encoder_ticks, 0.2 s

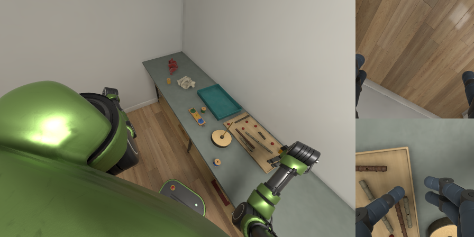R joints 12 10 111 -12 -85 -163, 541 -335 159, -3 2 -100, -85 52 4, 26, tips 0 -23 146, 12 21 147, -12 21 147. L joints 62 32 62 -38 -111 -71, 283 730 74, 0 0 -100, -100 0 0, 126, tips 0 75 145, 12 -74 147, -12 -74 147. Torso joints 662. Base. Camera 94 40 856, 48 30 -83, 53 -85 0
2180,2160,3314,1912,1083,196,26,0,-23,146,12,21,147,-12,21,147,2752,2416,2757,1621,780,1243,126,0,75,145,12,-74,147,-12,-74,147,662,0,0,2048

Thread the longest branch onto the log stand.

2176,2190,3278,1916,1089,190,27,0,-22,145,12,21,147,-12,21,147,2752,2417,2755,1622,781,1244,126,0,75,145,12,-74,147,-12,-74,147,662,0,0,2048
